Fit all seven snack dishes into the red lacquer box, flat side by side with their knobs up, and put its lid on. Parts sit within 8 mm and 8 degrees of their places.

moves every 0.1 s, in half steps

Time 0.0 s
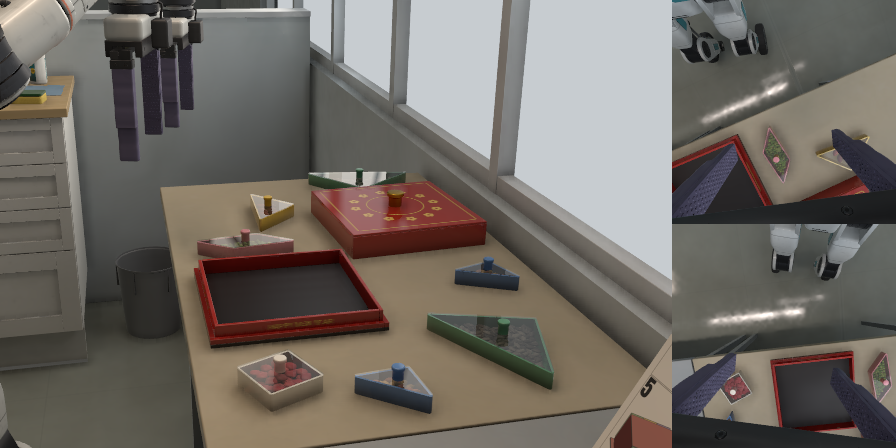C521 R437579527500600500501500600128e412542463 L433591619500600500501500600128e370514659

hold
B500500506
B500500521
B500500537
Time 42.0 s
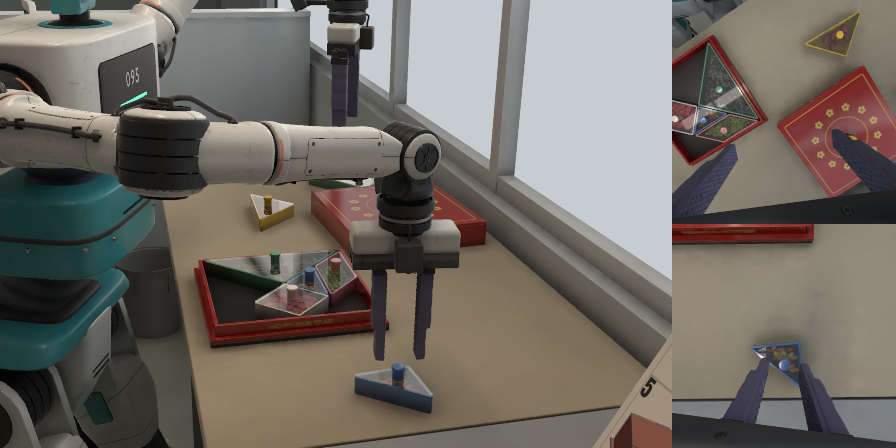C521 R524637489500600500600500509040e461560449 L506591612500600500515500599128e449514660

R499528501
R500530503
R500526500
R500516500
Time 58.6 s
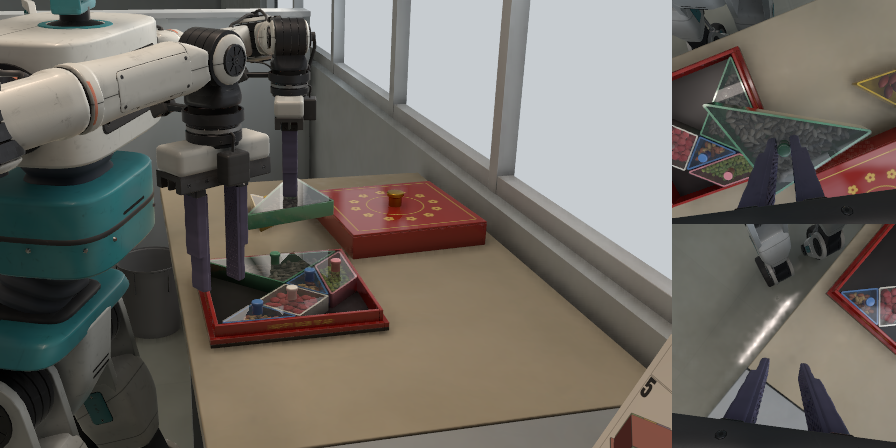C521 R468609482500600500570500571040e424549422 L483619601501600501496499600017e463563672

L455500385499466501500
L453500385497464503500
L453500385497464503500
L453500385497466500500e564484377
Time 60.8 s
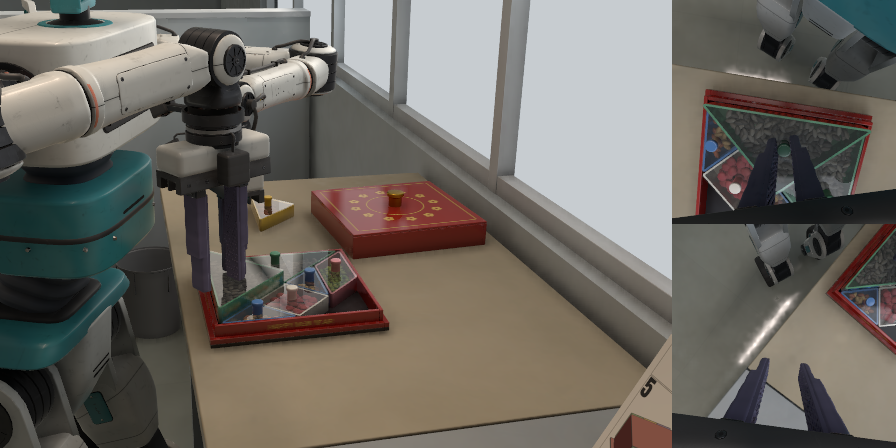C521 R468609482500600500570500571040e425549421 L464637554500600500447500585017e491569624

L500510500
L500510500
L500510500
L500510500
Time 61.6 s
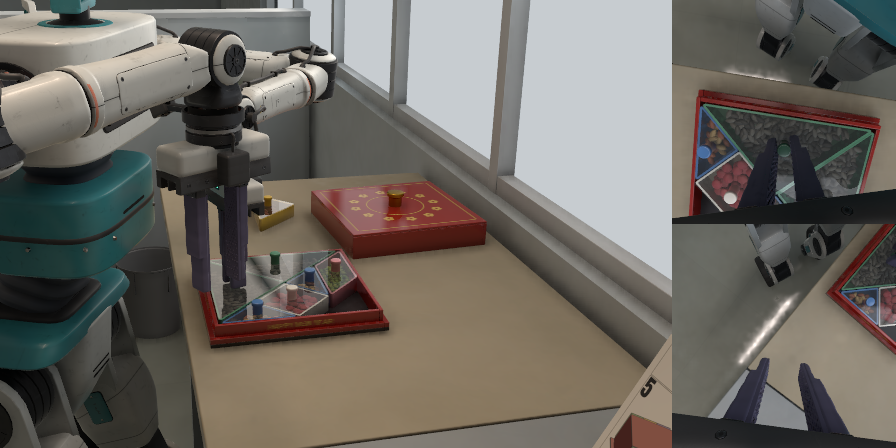C521 R468609482500600500570500571040e425549421 L464642554500600500447500585017e491572624

hold
hold
hold
hold
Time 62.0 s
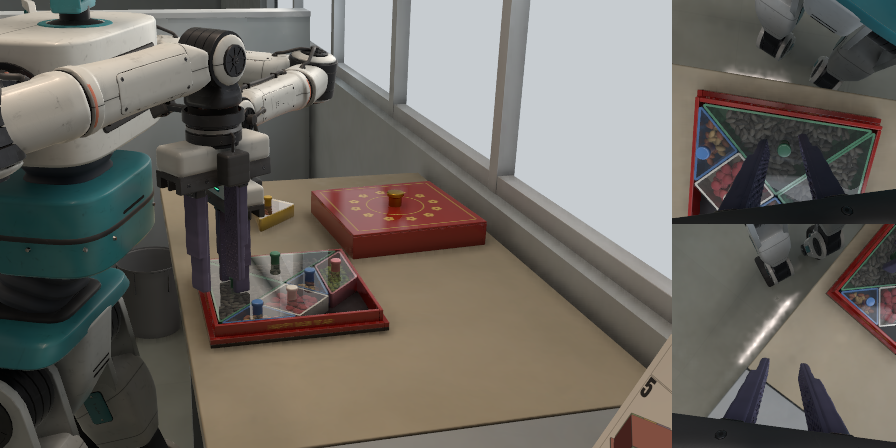C521 R468609482500600500570500571040e425549421 L464642554500600500447500585040e491572624

hold
hold
L506474506
L514450517
L536454552
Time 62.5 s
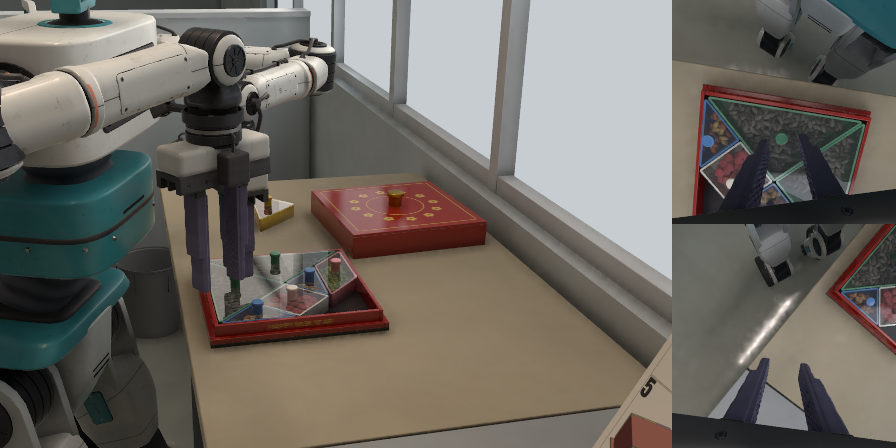C521 R468609482500600500570500571040e425549421 L465637555500600500447501585040e491569626

R500500500 L556470587
L563486606e454482628
L559496613501500501500
L550500615
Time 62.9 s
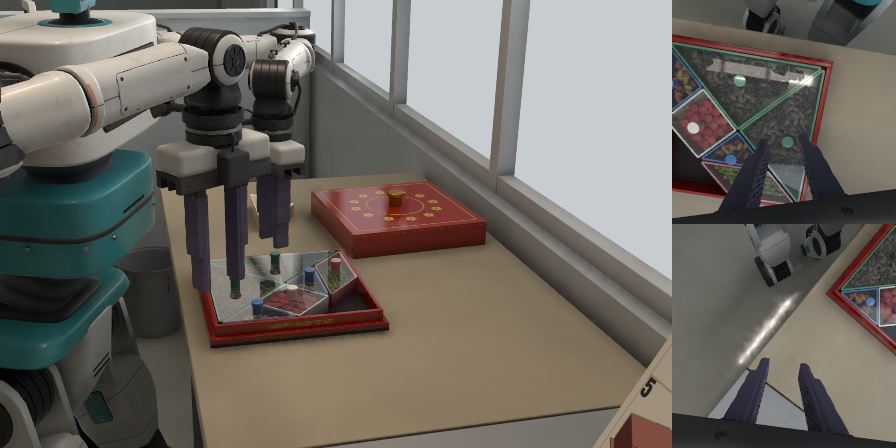C521 R468609482500600500570500571040e425549421 L479633580500600499447500585040e481565652

L542500618
L530500624
L520500625
L508500626
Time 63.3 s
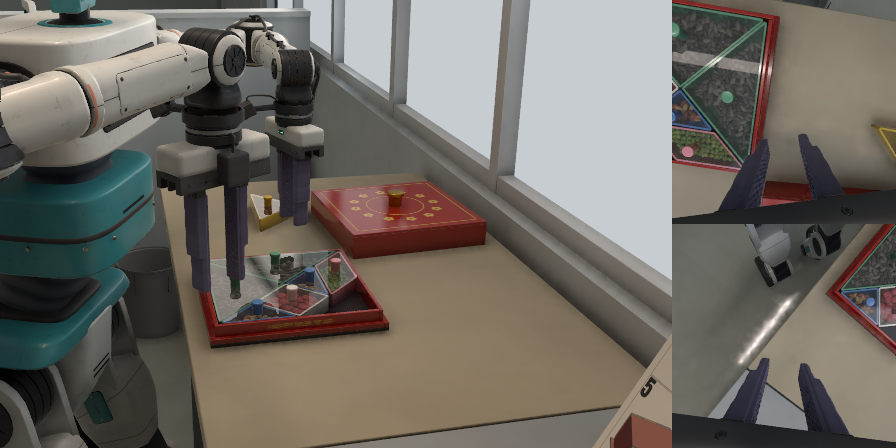C521 R468609482500600500570500571040e425549421 L484633603500600499447501585040e460565675

L498500627
L485500628
L474500625
L464500621
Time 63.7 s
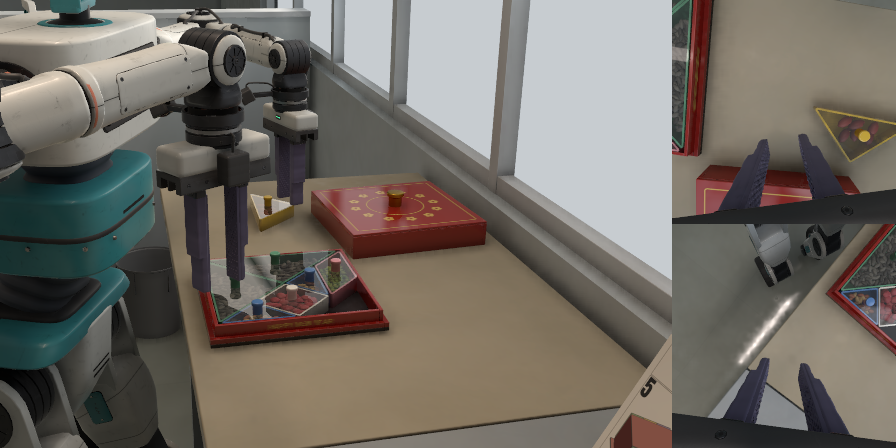C521 R468609482500600500570500571040e425549421 L481633631500600499447501585040e431564688

L457502617e367496517
Re501502501 L451504611e373502503
L452508597e390500495
L463516566e428496492
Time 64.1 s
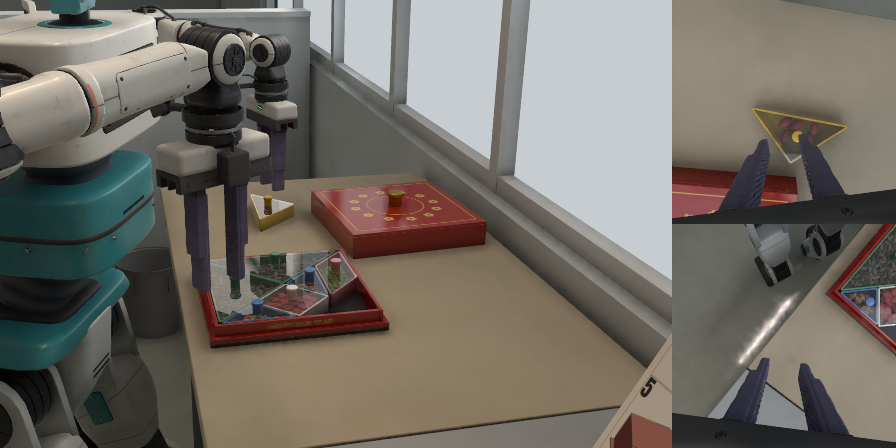C521 R468609482500600500570500571040e425549421 L469634656500600499447501585040e403563689

L480522536
L493514513
L497504503
hold
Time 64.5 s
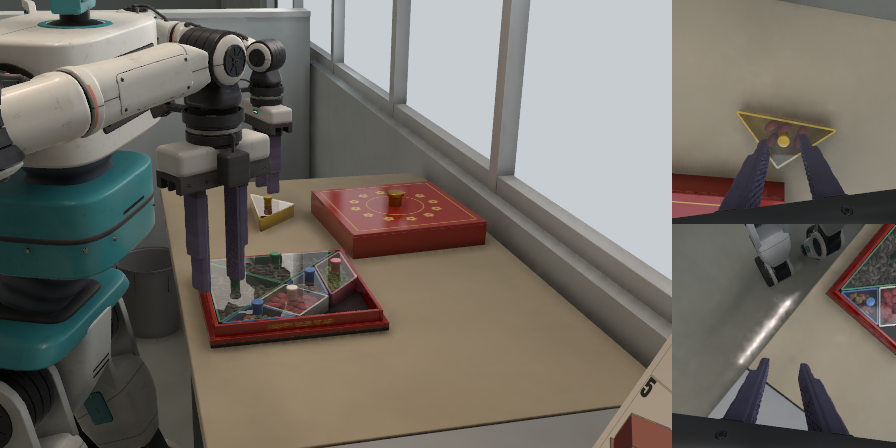C521 R468609482500600500570500571040e425549421 L467637659500600500447500585040e399562688

hold
L501510499
L501520499
L501526501
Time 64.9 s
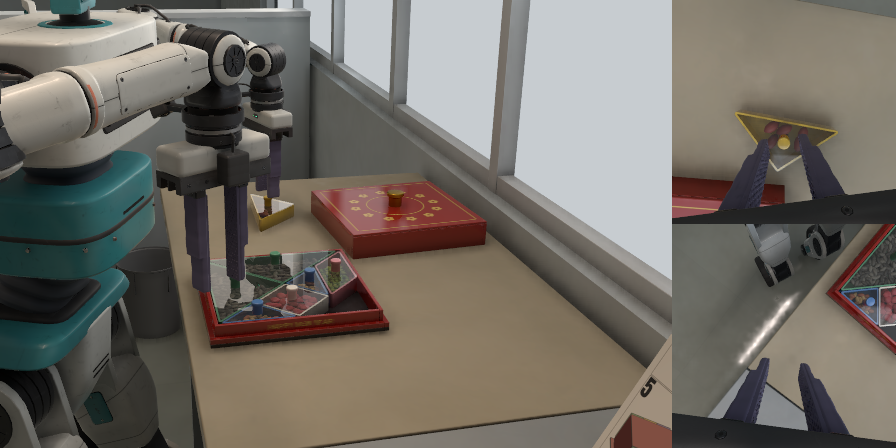C521 R468609482500600500570500571040e425549421 L468639659500600500447500585040e399562688

L500530500
L500526500
L500516500500500500460
L500506500
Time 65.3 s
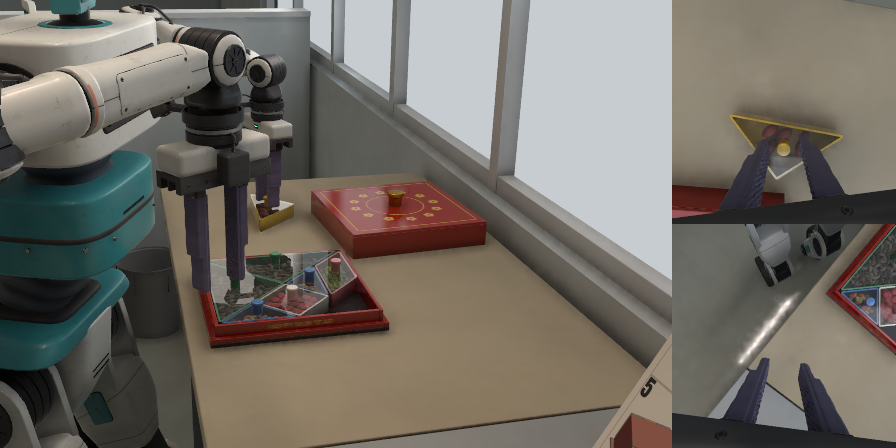C521 R468609482500600500570500571040e425549421 L468644659499600500447500585040e400562688

L500502500
hold
hold
hold
L500496500
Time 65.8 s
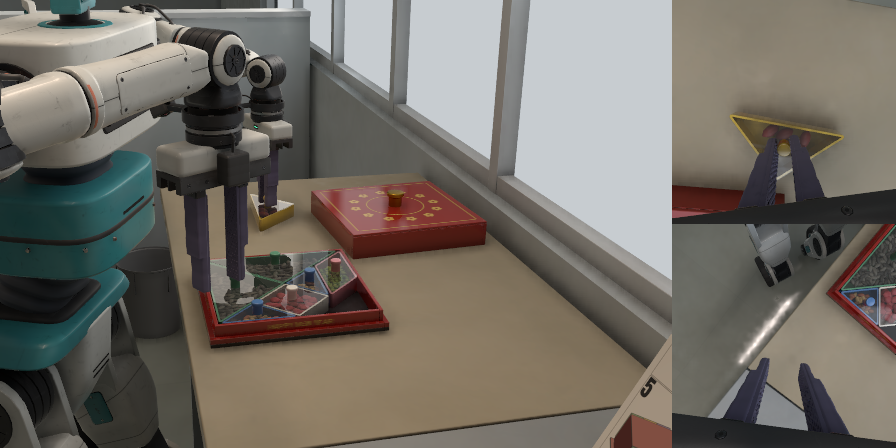C521 R468609482500600500570500571040e425549421 L468644659500600500447500585017e400562688

L500474500
L503446497
L506422483500504500500e501510501
L512412463500508500500
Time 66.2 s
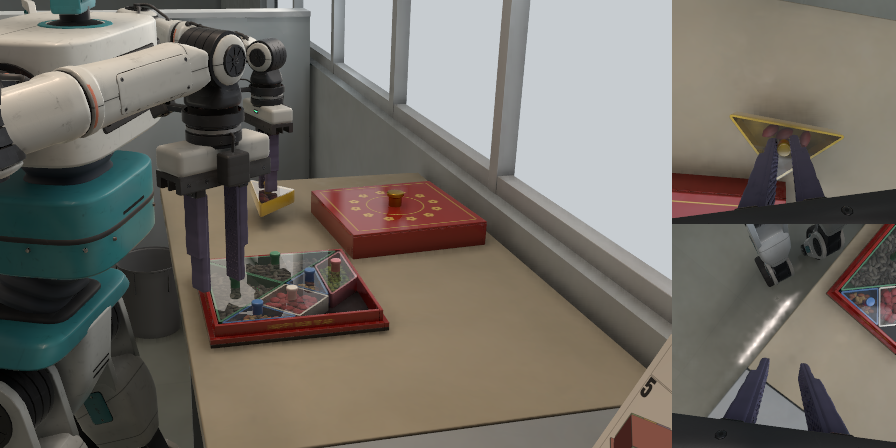C521 R468609482500600500570500571040e425549421 L468634658500600500448500585017e400562688

L522436431500514500500
L534472403500520500500
L537492389500522500500
L537498386499520501500
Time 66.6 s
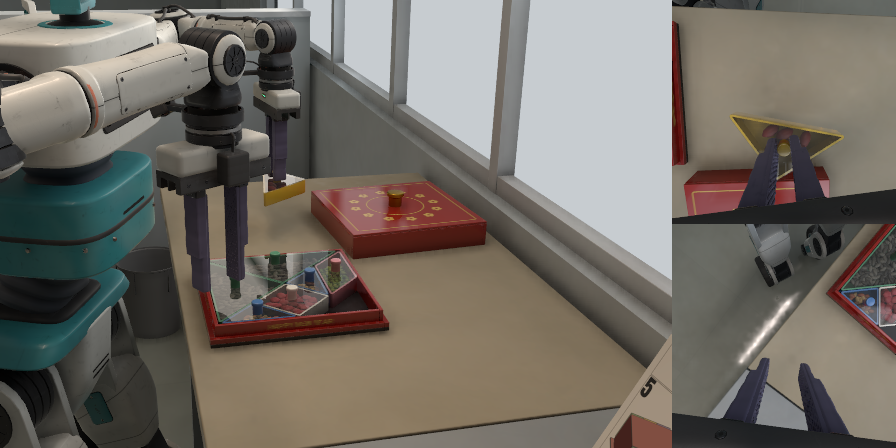C521 R468609482500600500570500571040e425549421 L474625642500600501457499591017e420563689

L537500386497520500500
L539500388497520500500e635502461
Re500500500 L539500388499520499500e630496447
L539500388499522499500
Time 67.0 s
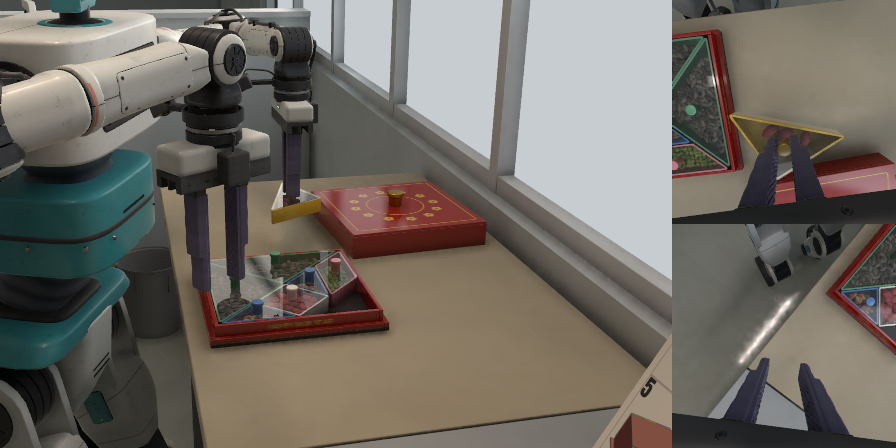C521 R468609482500600500570500571040e425549421 L483625614500600501473499596017e450563681

L539498388499522499500
L536498387499520499500
L536498387499520499500
L539498388497520500500
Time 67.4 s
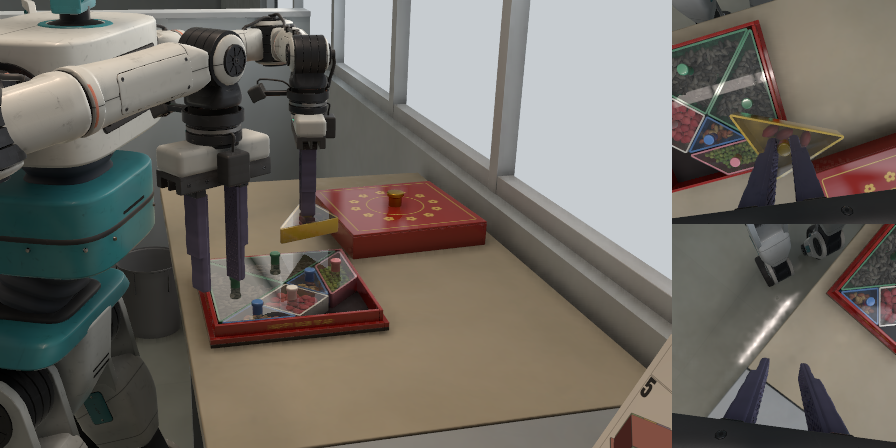C521 R468609482500600500570500571040e425549421 L492625590500600501489499599017e474563662

L539500388497522500500e568496398
L539500388499522499500e558492394
L540498389499520499500e549496392
L540500389499520499500e537498395
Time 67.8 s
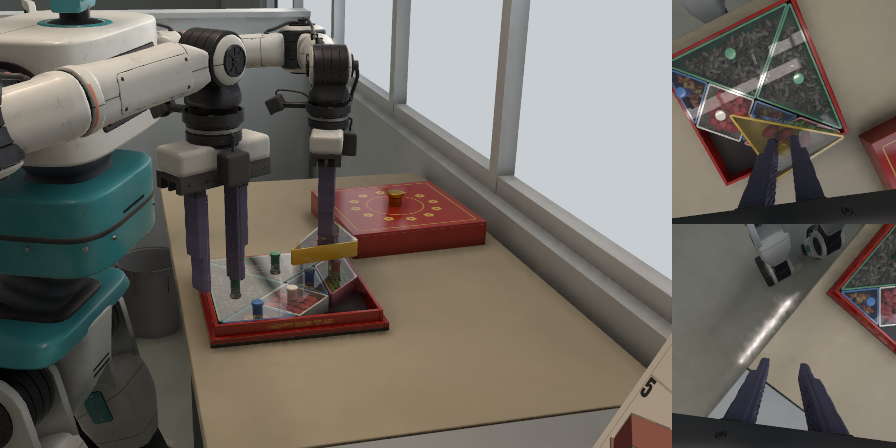C521 R468609482500600500570500571040e425549421 L499625569499600501503499600017e487563639

L539508393497520497500
L533518404497518497500
L522532437499514499500
L513538471499508499500
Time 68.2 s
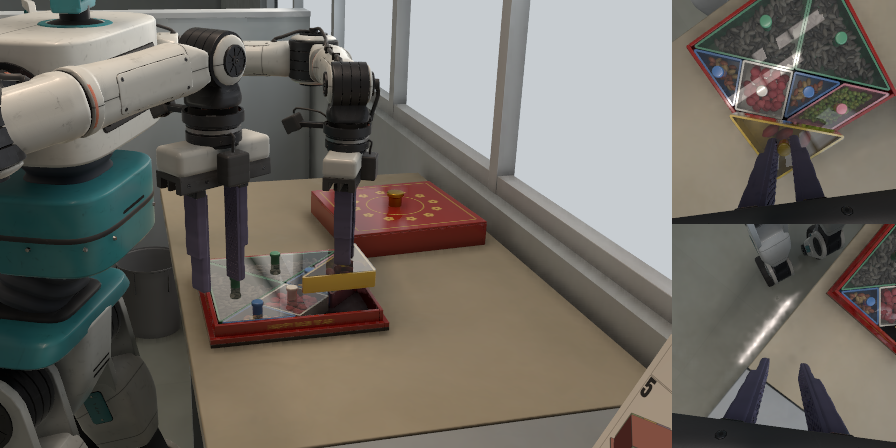C521 R468609482500600500570500571040e425549421 L507629546499600501518499598017e492564619

L507530490
L503516500
hold
L501500501
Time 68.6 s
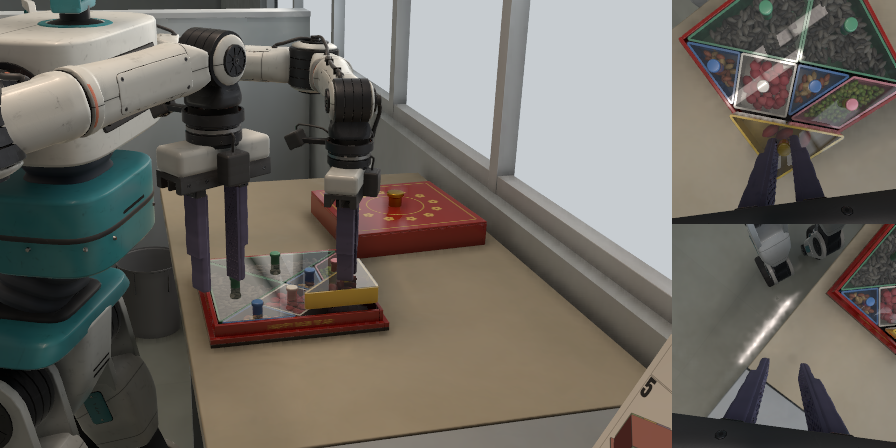C521 R468609482500600500570500571040e425549421 L508634545500600500519500598017e492567618

hold
hold
L500500500
L500504500
L500506500
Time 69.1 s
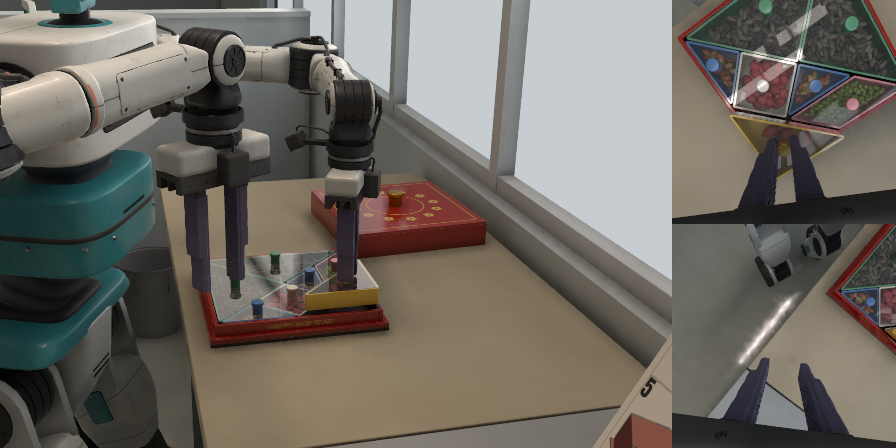C521 R468609482500600500570500571040e425549421 L508634545500600500519500598017e492567618

L500508500
L500510500
L500512500
L500510500
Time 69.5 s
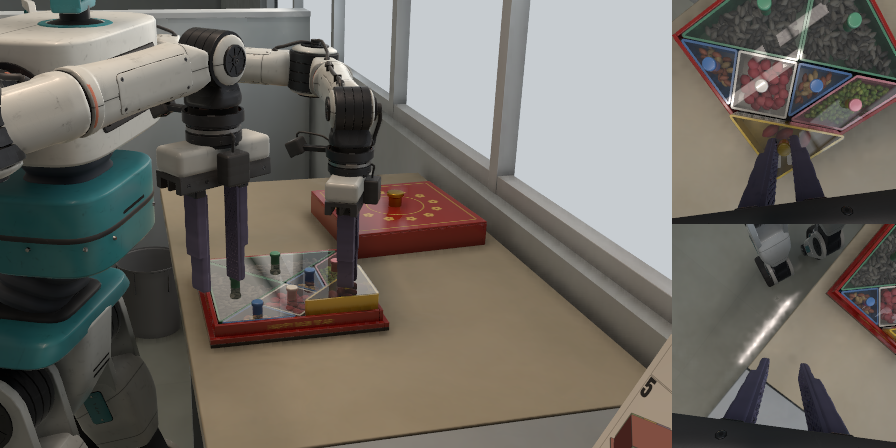C521 R468609482500600500570500571040e425549421 L508637545500600500519500598017e492568618

L500510500
L500510500
L500510500
L500510500
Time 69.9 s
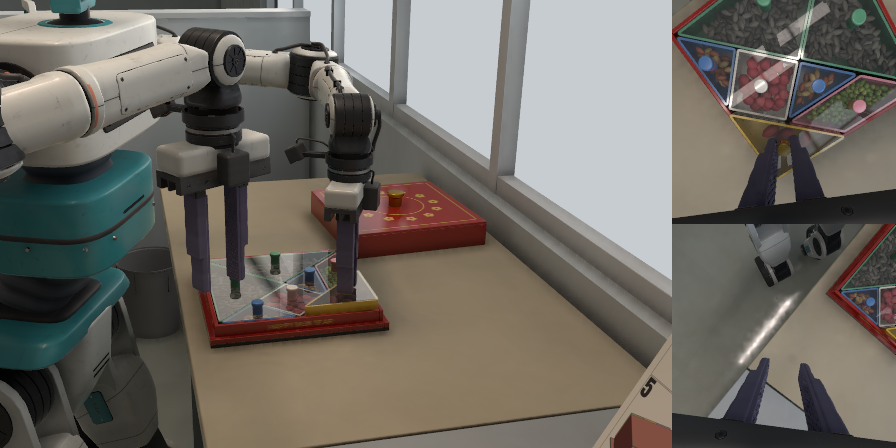C521 R468609482500600500570500571040e425549421 L508639545500600500519500598017e492570618

L500510500
L500510500
L500512500
L500512500500500500523
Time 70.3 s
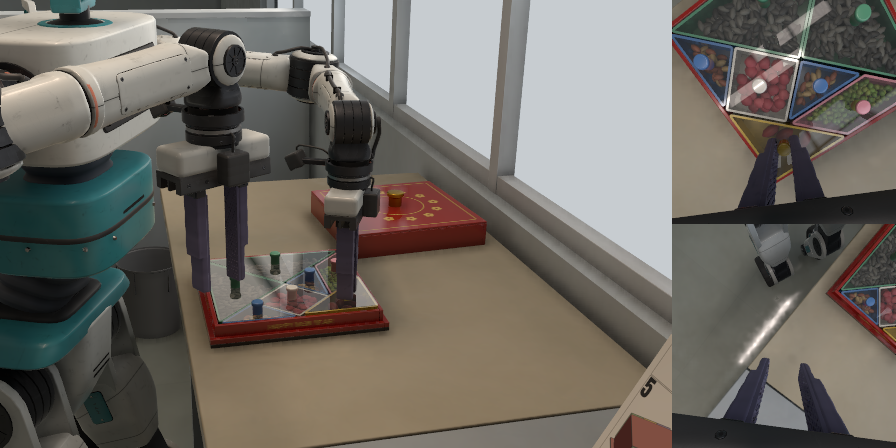C521 R468609482500600500570500571040e425549421 L508642545500600500519500598017e492571618

L500508500
hold
hold
hold
